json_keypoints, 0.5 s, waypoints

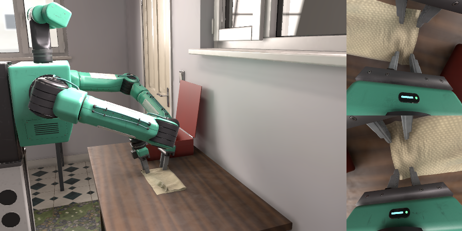R 461 39 16, 21 -2 -98, 5 -100 4, 30. L 551 45 17, -20 -4 -98, -6 100 -3, 30. Base. Camera 130 -1332 618, 32 92 -23, 94 -33 -2
{"right": {"points": [436.0, 42.1, 133.7, 459.8, 64.2, 15.5, 462.5, 14.3, 17.3]}, "left": {"points": [575.9, 49.4, 134.0, 549.9, 69.3, 15.9, 552.8, 19.7, 17.4]}, "base": [0.0, 0.0, 0.000]}

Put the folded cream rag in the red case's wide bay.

{"right": {"points": [436.4, 33.9, 130.8, 460.4, 50.6, 12.6, 462.6, 9.1, 14.5]}, "left": {"points": [575.9, 41.1, 133.0, 550.2, 56.4, 15.0, 552.6, 15.4, 16.3]}, "base": [-0.1, 0.2, 0.000]}
